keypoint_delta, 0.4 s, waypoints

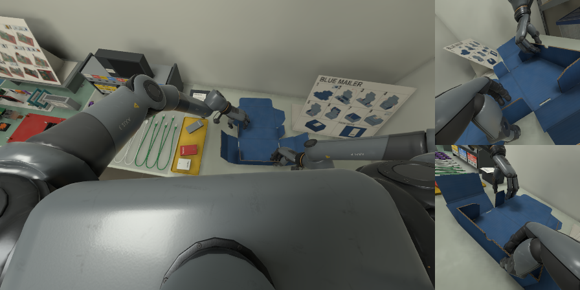R 286 714 187, -27 94 -22, -26 15 95, 0, tips 17 37 123, 24 53 124, 6 50 121, -13 49 121. L 112 708 387, 10 99 -10, -99 10 1, 53, tips 17 -13 124, 27 -82 125, 6 -83 124, -16 -81 121. Base. Head -3 69. Camera 1567, 0 93 36, 100 0 0

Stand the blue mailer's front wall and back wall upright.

R500505500502500501502500501t501521492i499490496m500496498r500500500 L500500501512499499489502500t500495500i499508500m500508500r500508500 B500500500
